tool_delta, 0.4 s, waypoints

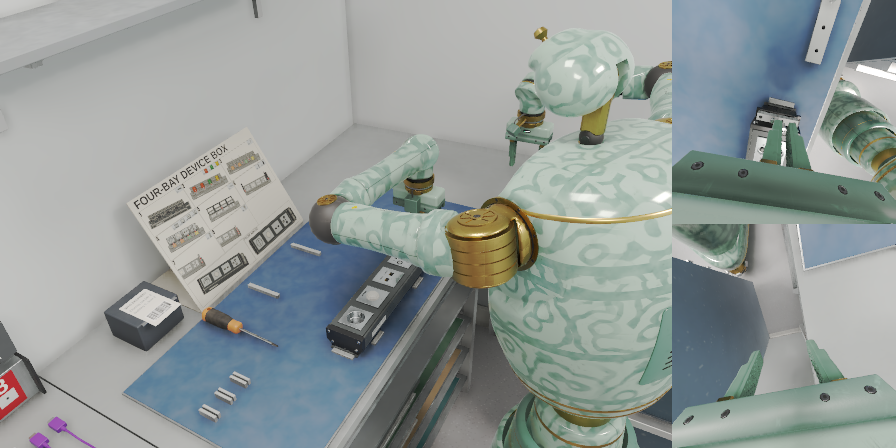R 455 785 1384, 1 100 0, -85 0 53, 61. L 136 804 1129, 0 100 0, 85 0 -52, 8. Base. Camera 904, -4 56 83, 100 8 0

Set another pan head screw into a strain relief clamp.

R500500500 L493499506500500500492 B500500500
